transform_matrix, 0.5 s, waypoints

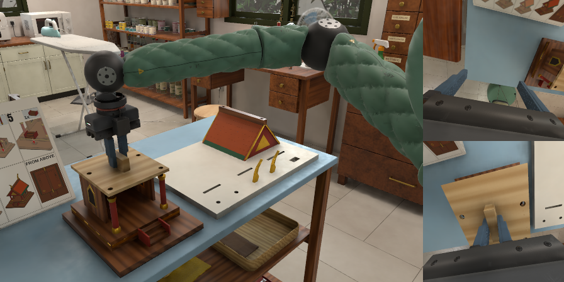R 794 -14 167, -1 -1 -100, 4 -100 1, 18. L 756 326 277, 0 0 -100, 0 -100 0, 110. Camera 89 321 548, 68 -61 -41, -67 -74 -1
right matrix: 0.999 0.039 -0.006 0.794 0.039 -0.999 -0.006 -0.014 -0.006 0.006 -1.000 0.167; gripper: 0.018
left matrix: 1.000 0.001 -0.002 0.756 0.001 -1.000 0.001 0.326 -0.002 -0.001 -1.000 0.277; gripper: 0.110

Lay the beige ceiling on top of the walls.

right matrix: 0.999 0.039 -0.004 0.794 0.039 -0.999 -0.004 -0.015 -0.004 0.004 -1.000 0.151; gripper: 0.000
left matrix: 1.000 0.000 -0.001 0.756 0.000 -1.000 0.002 0.326 -0.001 -0.002 -1.000 0.277
